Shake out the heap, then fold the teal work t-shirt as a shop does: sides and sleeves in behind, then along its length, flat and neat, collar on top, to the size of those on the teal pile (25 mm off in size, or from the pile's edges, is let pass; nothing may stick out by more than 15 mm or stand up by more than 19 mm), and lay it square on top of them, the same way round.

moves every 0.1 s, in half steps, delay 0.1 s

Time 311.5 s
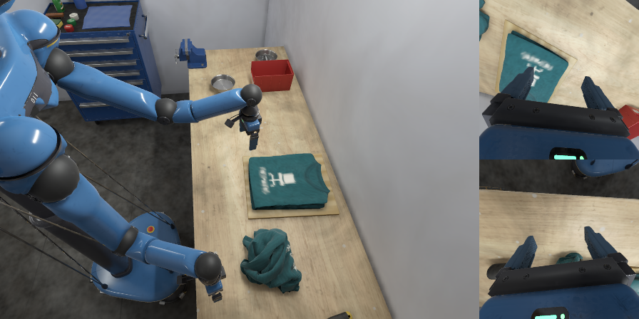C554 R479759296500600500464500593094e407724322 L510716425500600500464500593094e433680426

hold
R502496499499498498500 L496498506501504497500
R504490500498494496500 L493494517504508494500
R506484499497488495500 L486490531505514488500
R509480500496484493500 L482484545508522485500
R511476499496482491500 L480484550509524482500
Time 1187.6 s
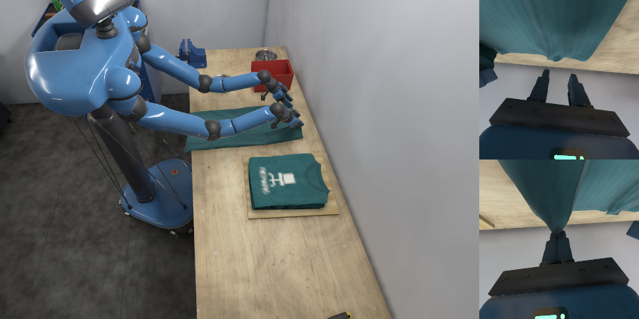C554 R585764493567568528461501592004e469737455 L576764533572568492511500599038e455738540

hold
R500500500
hold
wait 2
R501510506500498500500
R502520513500494500500
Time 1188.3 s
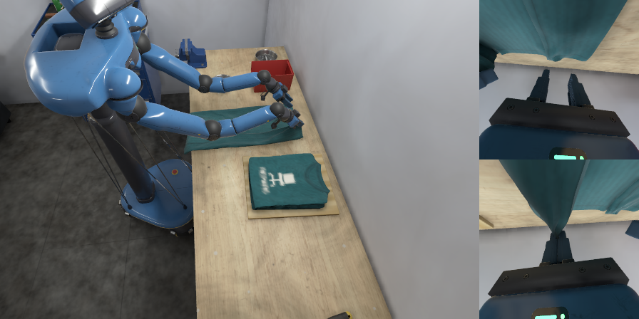C554 R585764493567568529461500592004e469736455 L576764533572568492511500599038e455738540

R502524517502492499500
R502524517502494499500
R501526511500494500500
R502524508500494500500
R503526505500496500500
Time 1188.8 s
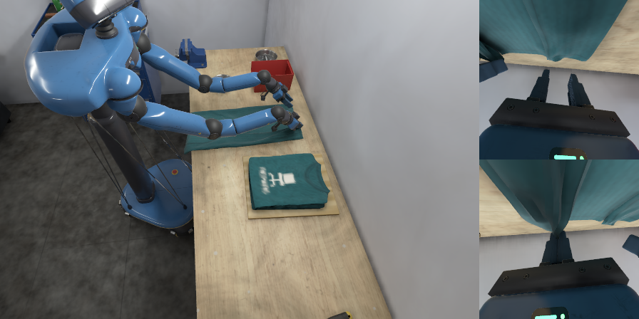C554 R586771497565568533455500589004e470735456 L576764533572568492511500599038e455738540

R503524505500496500512
R501514511500494500500
R499504516500494500527
R494500521500496500500
R493496521500496500515
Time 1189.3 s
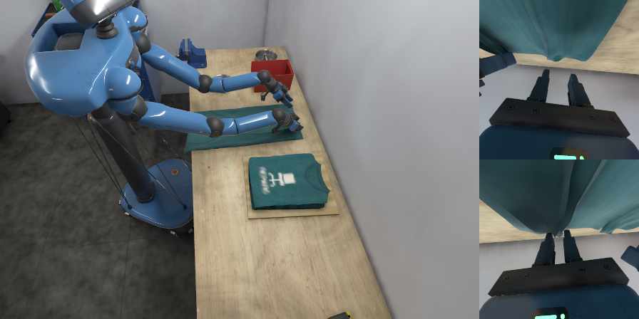C554 R586775500564568536451500587028e472732457 L576764533572568492511500599038e455738540

R491480513500500500500
R490466503500504500500
R488464488500508500500
R489466477500510500500
R490468469500510500500
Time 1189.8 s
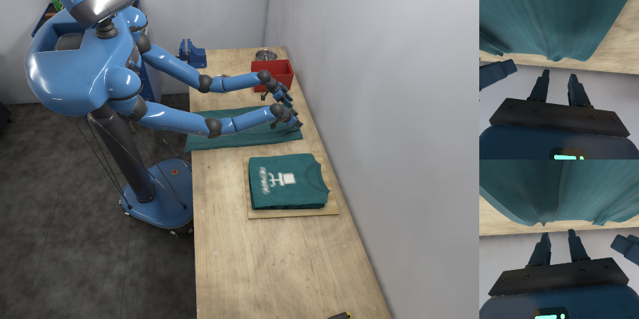C554 R583768501565568534454500589036e470735458 L576764533572568492511500599038e455738540

R493470472500510500500
R496482482
R499492494500502500500
hold
hold
R499500494 L502504495
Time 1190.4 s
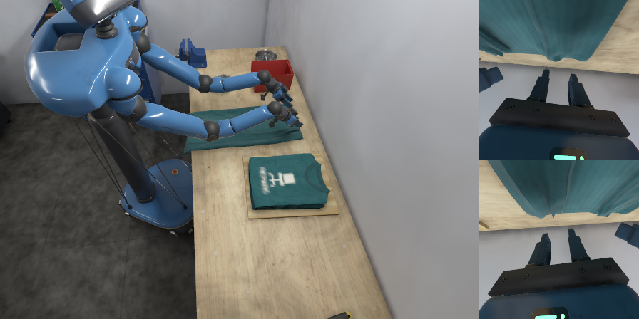C554 R582763496566568530459500591036e468738456 L576764533572568492511500599038e455738540

R500500487500502500500 L505510488500502500505
R501502479 L511516481
R502502477499502498500 L515522480499502498506
R502502477499504498500 L516526483499504498500
R501502479500504500500 L518526487502504499500
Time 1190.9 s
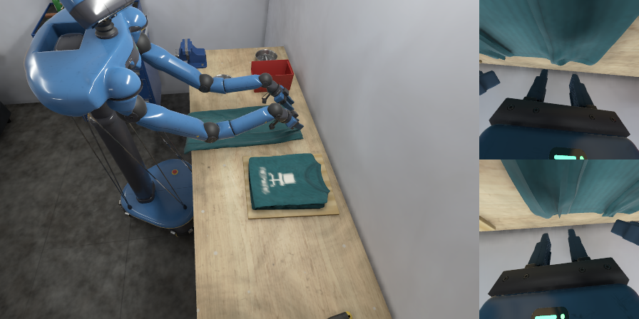C554 R582764492567568529460500592036e467740454 L578768529573568490513500599044e456736538

R502500481500504500500 L517524489
R501500484500506500500 L514526493500502500500
R501500488 L509524496
L504518498
L500510500
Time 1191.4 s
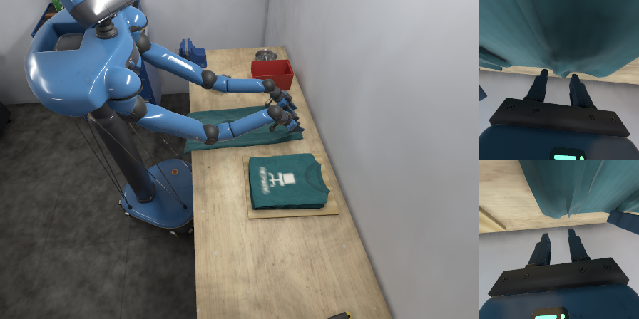C554 R583764487568568526464500593036e467741453 L583775527573568489515500599044e460729537

hold
hold
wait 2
L499500498500500500490
L498500496500500500490
L500500496500500500490
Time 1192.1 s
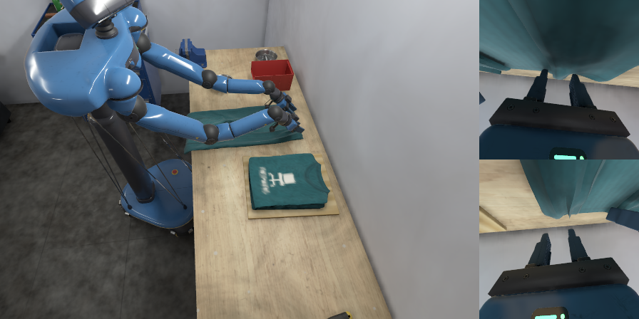C554 R583764487568568526464500593036e467741453 L583777527573568489515500599044e460729537

L500498496500500500490
L500498496500500500490
L500500496498500501490
L499498498498500501490
L500498500
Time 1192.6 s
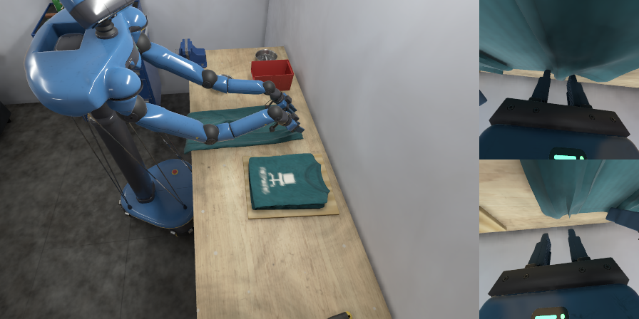C554 R583764487568568526464500593036e467741453 L583777526572568489515500599027e461728537

L500500500500500500490
L500498500502500499490
L500500500500500500490
hold
L498498501500500500493
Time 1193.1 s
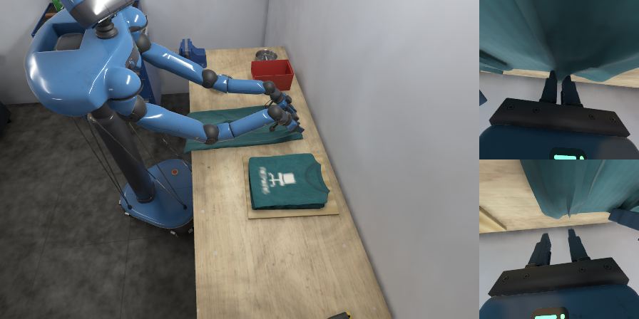C554 R583764487568568526464500593036e467741453 L583777526572568489515500599014e461728537

L498498501502500499493
L500500500500500500493
L500500500500500500495
hold
hold
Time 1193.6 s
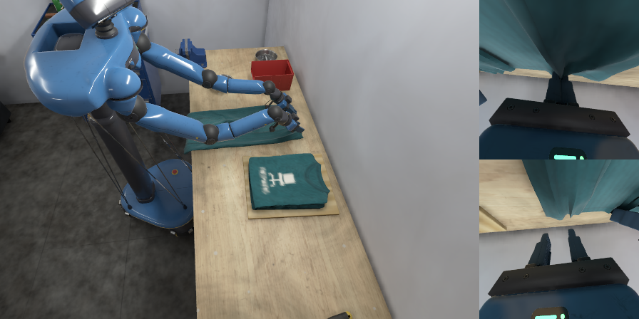C554 R583764487568568526464500593036e467741453 L583777526572568489515500599005e461728537

hold
hold
L500494500
L497486499500502500500
L497478499
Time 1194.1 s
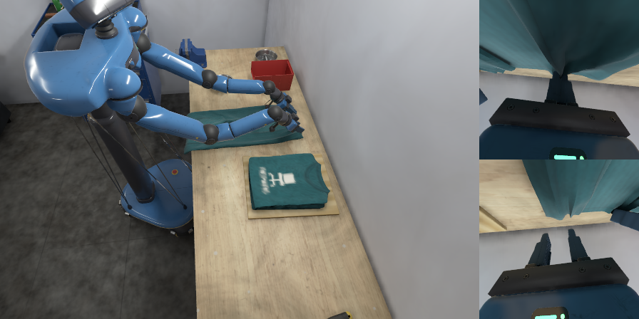C554 R583764487568568526464500593036e467741453 L583776526572568489515500599003e461728537

L497472499500502500500
L498470496500504500500
L497470495
L497476495500502500500
L499484494
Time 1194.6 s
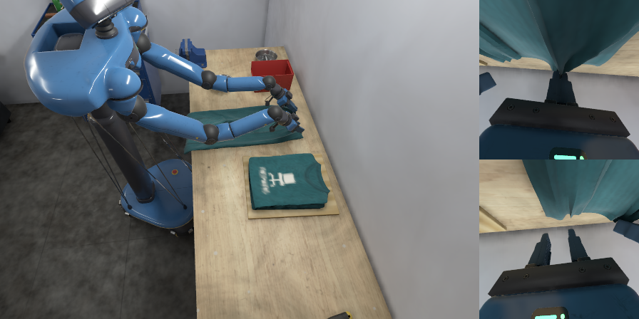C554 R583764487568568526464500593036e467741453 L582768525572568487518500598003e460730537

hold
L499496498
hold
hold
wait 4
L501508502
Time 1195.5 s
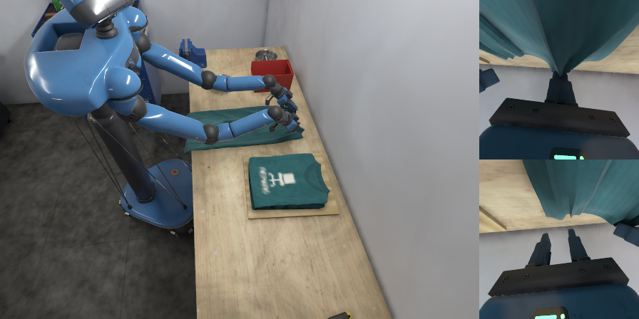C554 R583764487568568526464500593036e467741453 L582767524572568486518500598003e460730537

L502520504
L503524505
L503522505500498500500
L501522506
L500520504500498500520
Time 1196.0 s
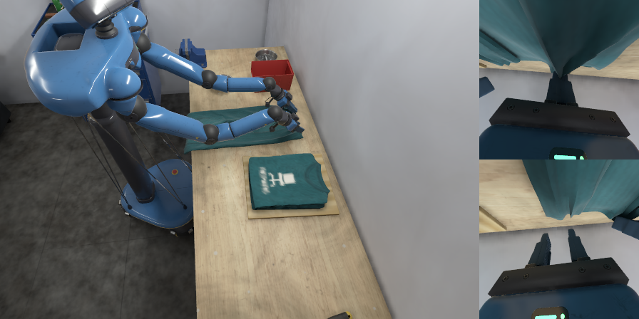C554 R583764487568568526464500593036e467741453 L582772525572568487518500598003e460729537

L501514502
hold
L500500500
hold
hold
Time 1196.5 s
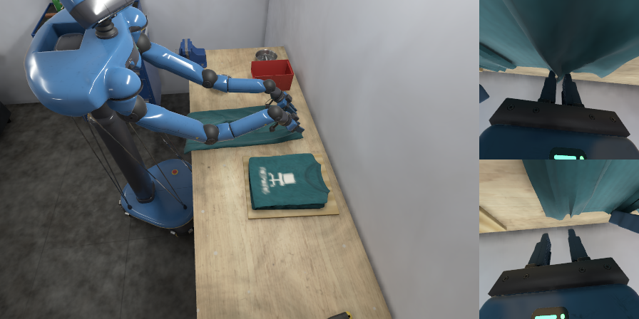C554 R583764487568568526464500593036e467741453 L583775526572568487517500599023e461728537

L500500500500500500516
hold
hold
hold
L498496501500500500503
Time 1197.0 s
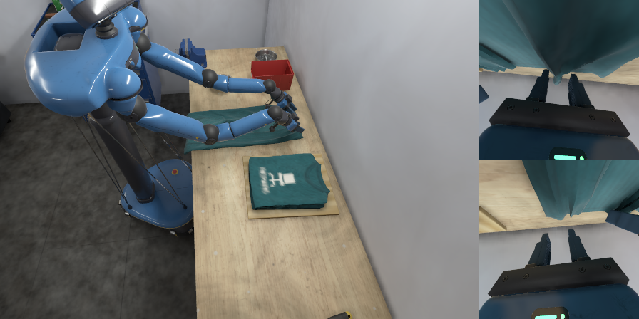C554 R583764487568568526464500593036e467741453 L583775526572568487517500599039e461728537

L495482503
L491468504500498500500
L489468505
L488474503502498499500
L488476503
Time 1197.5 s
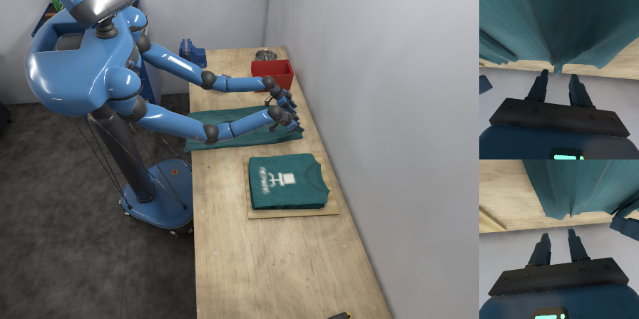C554 R583764487568568526464500593036e467741453 L581770526572569488516500599042e459731538

L487480502
L494488501
L498494501
hold
hold
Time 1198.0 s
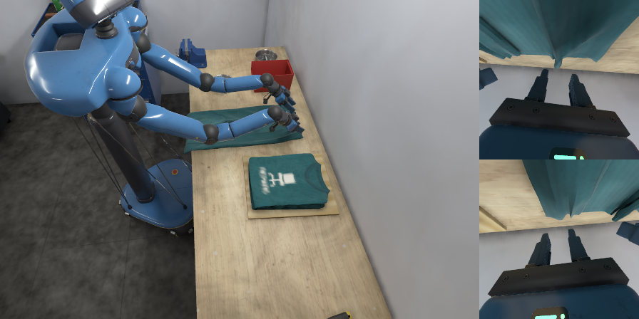C554 R583764487568568526464500593036e467741453 L579766527572568489516500599042e457734538

R500498496 L503506496500500500497
R500498491500498500500 L505512493498502501492
R501498488 L509516491
R501498484500498500500 L511520490500502500488
R502500481500496500500 L511524490
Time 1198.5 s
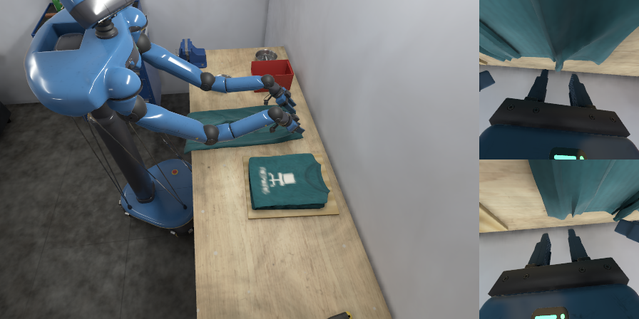C554 R583764486568568527463500593036e467741452 L580768526572569488516500599040e458732537

R502500481 L512524492500502500500
R501498484500498500500 L509518496
R499498489500498500500 L505512497500502500500
R500500496500498500500 L502506499
L500502500499502498497
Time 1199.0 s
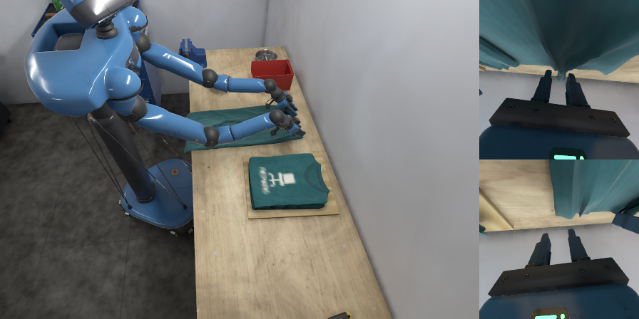C554 R584764481567568529461500592036e467741449 L583774524572569487518500598030e462727537

L500500500499500498497
L500498500500500500500
hold
hold
hold
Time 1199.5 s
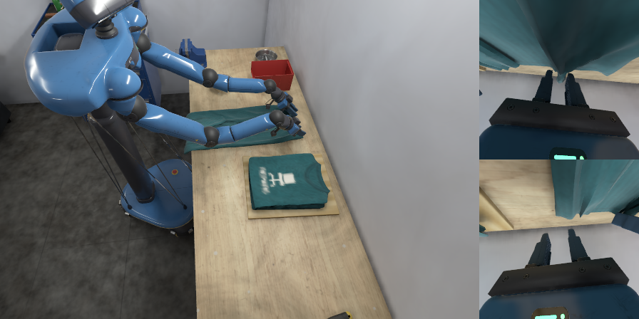C554 R584764481567568529460500592036e467741449 L583774524572568486519500598027e462726537

hold
L499498503500500500487
L499498503500500500473
hold
hold
hold
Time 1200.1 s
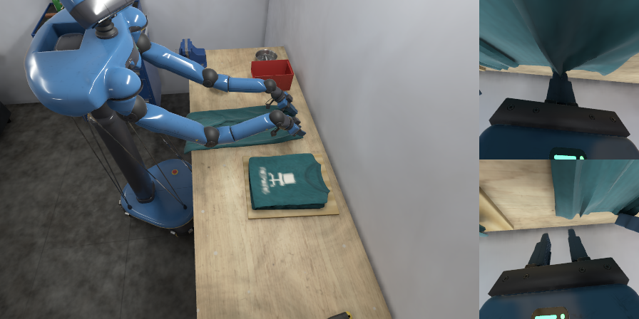C554 R584764481567568529460500592036e467741449 L583774524572568486519500598003e462726537

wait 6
L500494496
L501490493502502499500
L501486488502504499500
L499486485500504500500
L499492480500504500500
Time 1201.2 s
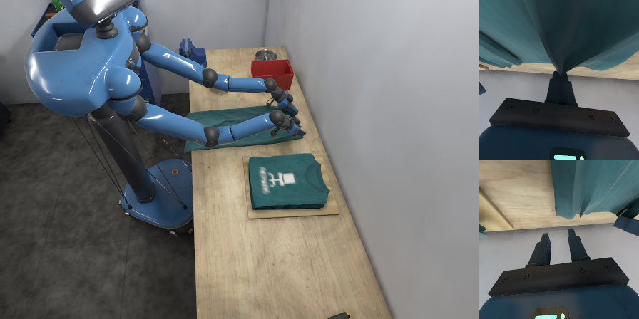C554 R584764481567568529460500592036e467741449 L584772522572568485520500598003e462726537

L501498479500506500500
L503502479500506500500
L501504479500506500500
L502510481
L504512485500504500500
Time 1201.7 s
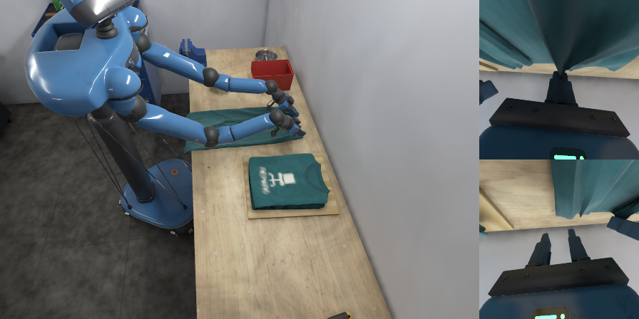C554 R584764481567568529460500592036e467741449 L584773517571568482525500597003e463723535

L503510488
L500508491500502500500
hold
hold
hold
hold
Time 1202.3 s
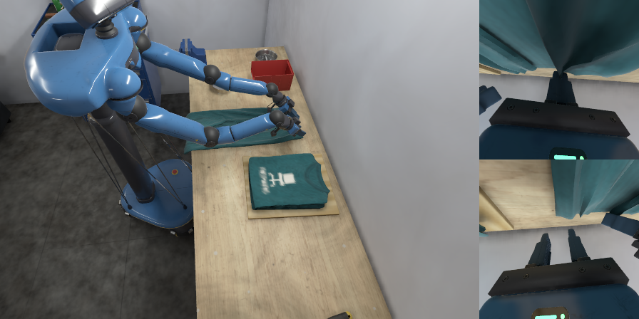C554 R584764481567568529460500592036e467741449 L585775514570568481527500596003e465718533

L501500497500500500512
L501500493500500500525
L500496491
L497496490
hold
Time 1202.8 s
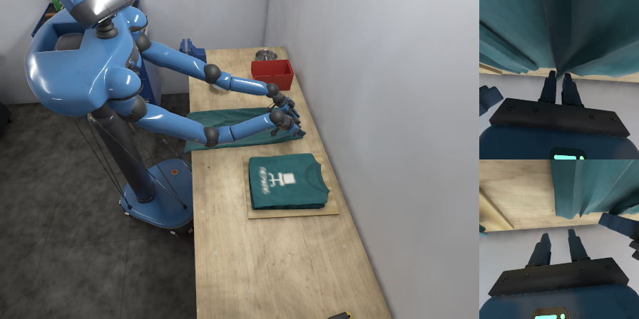C554 R584764481567568529460500592036e467741449 L585775513570568481527500596024e466717533

L499498498
hold
hold
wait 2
R497496499 L498488501
R497494499499500503497 L494476501501498502503
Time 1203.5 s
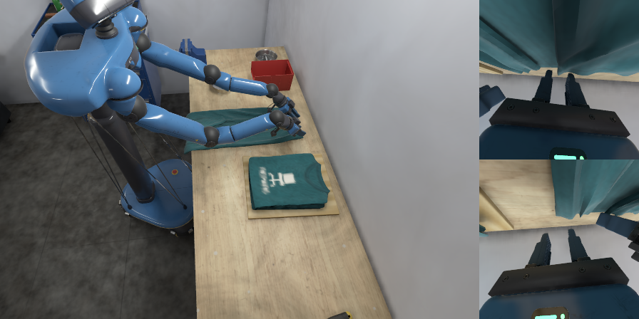C554 R584764481567568529460500592036e467741449 L585774512570568481527500596028e465717532

R496490500 L489464505502494504500
R494484501499502503500 L485456510500492504500
R493480504498504505500 L483456520501490506500
R493474508497506508500 L483460528502488508500
R489472514495508509500 L482462536502488508500
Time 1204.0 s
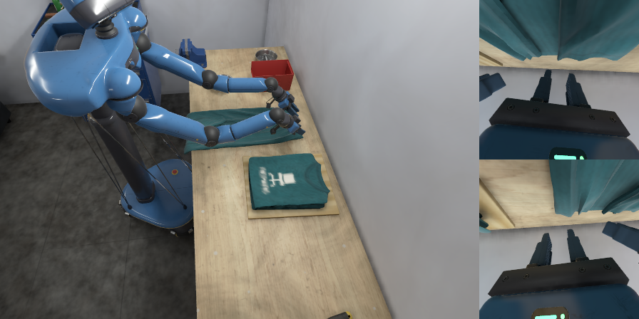C554 R583761481566570527462500592033e468740450 L582765515569571485521500598031e462726533

R486472518496508511500 L479464539503488510500
R486472518496508511500 L478468537501488511500
R486474516496508511500 L476466534501488511500
R483476520496508511500 L474468533502488513500
R480478519496508511500 L472470534502488513500
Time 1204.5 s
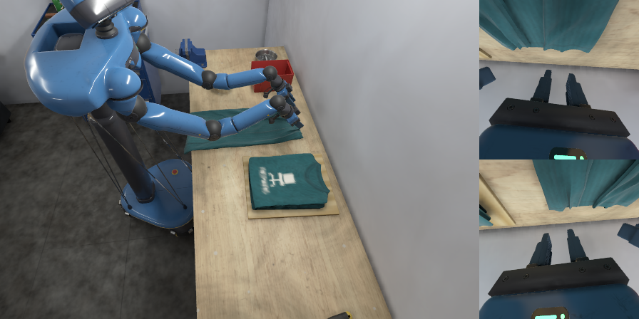C554 R579754486560577520469500595033e471735455 L576755525563577494510500600031e461728535

R482482518498506510500 L476476527501490511500
R487486515499504507500 L483484520501492506500
L491492509
R498498501 L496498502501500502500
hold
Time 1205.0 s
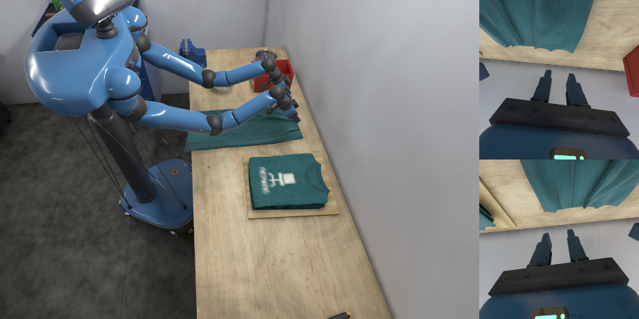C554 R575750490555582515474500597033e472731458 L570750531558582499502500600031e461728536

hold
R504508500499498498500 L505510496499502498500
R509520500500494496500 L510522493499506494500
R515534499503490492500 L515534490500510491500
R520544499504486489500 L521542488499512489500
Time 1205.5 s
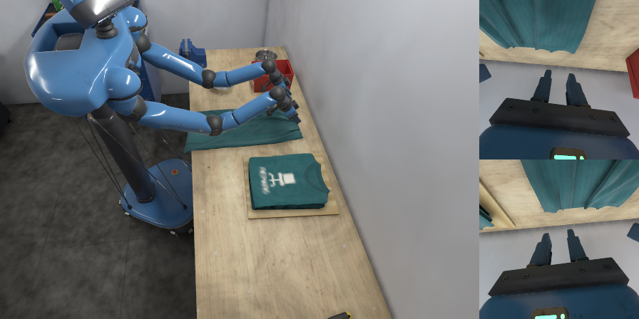C554 R576752490556581517472500596033e472732458 L571752530559581498504500600031e461728537

R522550500505486488500 L524548486498514487500
R523548502505486487500 L522548487497514486500
R521546503503484488500 L523546489497514486500
R520546504505484488500 L523546489498516487500
R520546504505484488500 L523546489497518488500
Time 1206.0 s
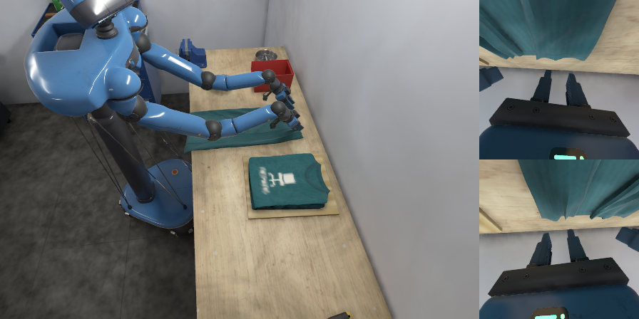C554 R583765490562574527459501591033e470736454 L578765527567573489517500599031e459731538

R518546505505484491500 L522546489497516488500
R512538503504490494500 L515538495
R506528499 L508526498
R502514499 L502512499500500500503
L499504498500500500503
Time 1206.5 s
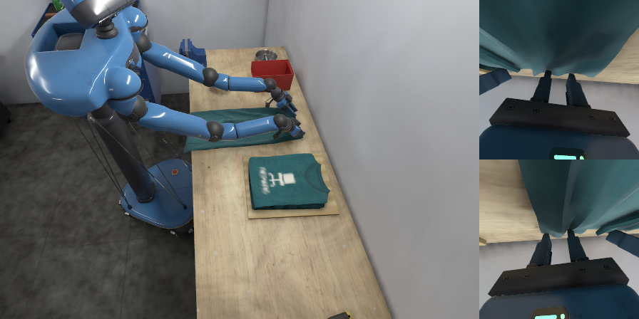C554 R587776491563568537449500586033e472734452 L583776525570568480527500596031e462726539

L500498500500500500503
L500498500500500500503
L500500500500500500497
hold
hold
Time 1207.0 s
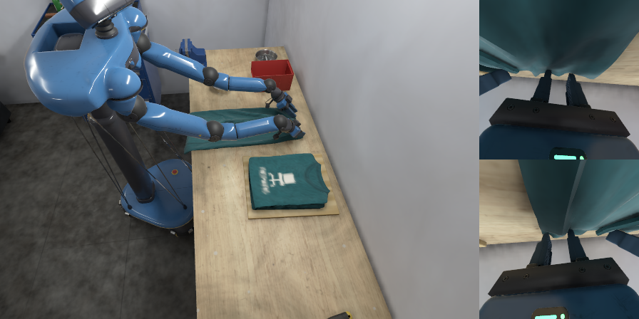C554 R587777491563568537450500586033e472734452 L583777525570568480527500596031e462725539

hold
hold
R500502500
L500502500
R500502500
hold
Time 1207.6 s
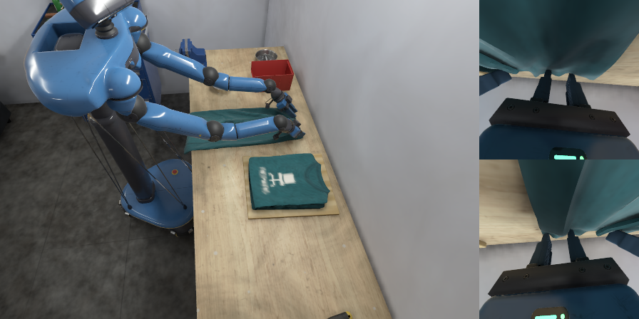C554 R587777491563568537450500586033e472734452 L583777525570568480527500596031e462725539

L498502501
R498502501500500500493 L499502498500500500495
R497502504 L498502496
R496502506500500500490 L497502495500500500490
R495502507500500500490 L498502492500500500490
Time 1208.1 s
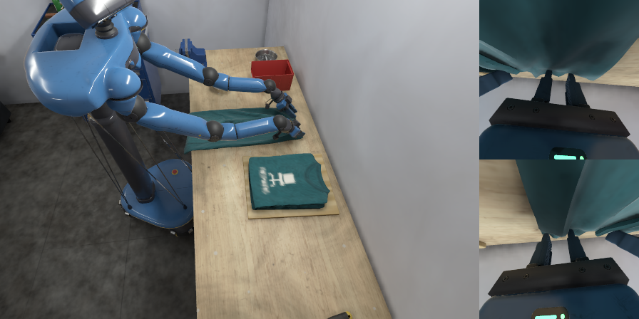C554 R587777492563568537450500586023e472734452 L583777524570568480527500596021e462726539

R496502506500500500490 L498504492500500500490
R496504506500500500490 L498504492
R496502506498500501493 L497504495500500500494
R496504506498500501494 L497504495500500500494
R498504505 L497504495
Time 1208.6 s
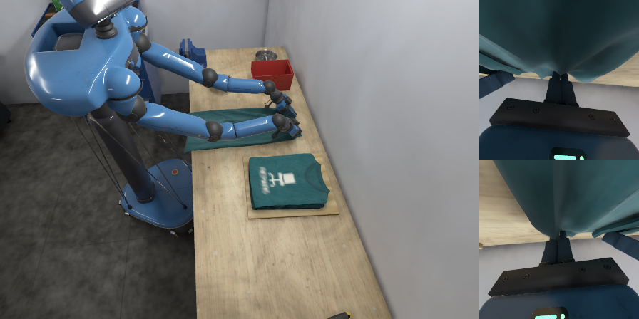C554 R585777493563568536450501586005e471735453 L582777522571568480527500596005e462727538

L498506496
R501502502501500502495
R501504502 L500506500501502502490
hold
hold
